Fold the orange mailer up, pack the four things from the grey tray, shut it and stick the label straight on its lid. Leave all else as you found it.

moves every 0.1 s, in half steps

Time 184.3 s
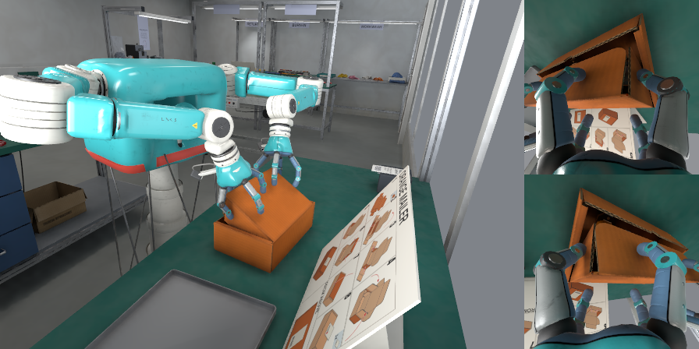C522 R496588418536591518572460557090t500448623i552500623m500552623r448500623e416526370 L516588450500592460519540590089t500552623i553500623m500449623r448500623e546533538

R497526507480504495500 L490526502504498482500
R499522506481502502500e528496511 L494522499511498486500i495500500
R500516504484502506500 L495518497512498488500
R501508503489502504500t500502500 L498508499508498493500
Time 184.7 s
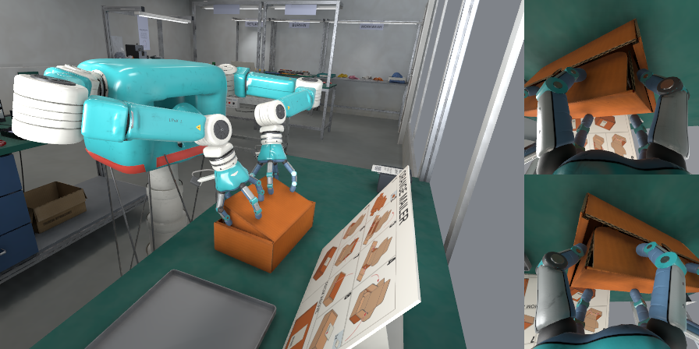C522 R495593419536593507572467561089t500449624i551500623m500552623r448500623e421526372 L515593450510593465522533592089t500552623i552500623m500449623r448500623e544534532

L500502500
hold
Rt500500499 Li496500501
R498502499498502504500 L499500502502498501500
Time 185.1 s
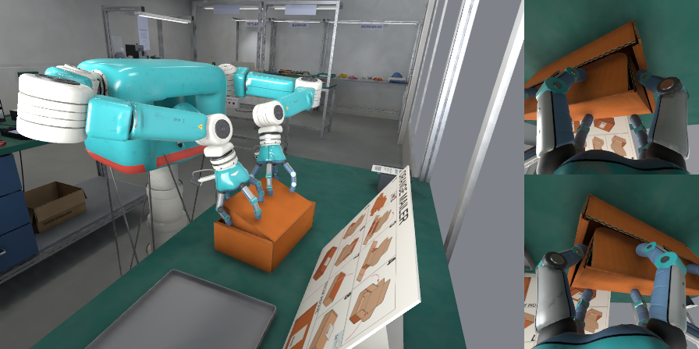C522 R495594419536593504572470562089t500450623i551500623m500552623r448500623e422526372 L515594450512594467522530593088t500550623i552500623m500449623r448500623e544533531

R489502499497504510500 L495502511509496504500t500500501e497490492
R480504499497506516500t500499500 L490502520515494505500e496490489
R476504500497508521500i496500500m500497500 L487504523517494506500e496498489
R478504500499510521500t500499500 L489502519518492509500t500501500i497500500e496502489
